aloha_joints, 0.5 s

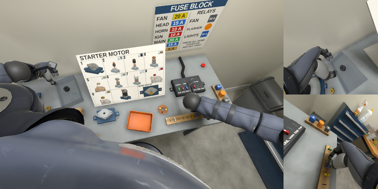R joints 56 27 -102 96 32 -104 147, 448 -187 32, 2 -8 -100, 40 -91 8, 0, tips 16 39 124, 17 53 126, 7 45 63, -10 43 56, -22 42 51. L joints 71 116 -112 121 25 -37 87, 278 573 160, 0 0 -100, -75 -66 0, 44, tips 15 -17 124, 23 -77 125, 6 -76 125, -10 -40 66, -21 -39 60. Torso joints 856. Base. Head 23 63. Camera 108 25 707, 42 18 -89, 39 -92 0
[1.233, 2.017, -1.959, 2.103, 0.440, -0.643, 1.520, 0.46, 0.015, -0.017, 0.124, 0.023, -0.077, 0.125, 0.006, -0.076, 0.125, -0.010, -0.040, 0.066, -0.021, -0.039, 0.060, 0.977, 0.475, -1.782, 1.677, 0.560, -1.809, 2.562, 0.00, 0.016, 0.039, 0.124, 0.017, 0.053, 0.126, 0.007, 0.045, 0.063, -0.010, 0.043, 0.056, -0.022, 0.042, 0.051, 0.856, 0.000, 0.000, 0.000, 0.398, 1.099]

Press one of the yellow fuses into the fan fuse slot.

[1.233, 2.017, -1.959, 2.103, 0.440, -0.643, 1.520, 0.46, 0.015, -0.017, 0.124, 0.023, -0.077, 0.125, 0.006, -0.075, 0.125, -0.010, -0.040, 0.067, -0.021, -0.039, 0.060, 0.971, 0.474, -1.784, 1.671, 0.555, -1.804, 2.564, 0.00, 0.018, 0.054, 0.119, 0.019, 0.038, 0.119, 0.007, 0.045, 0.063, -0.010, 0.043, 0.056, -0.021, 0.042, 0.051, 0.856, 0.000, 0.000, 0.000, 0.397, 1.099]
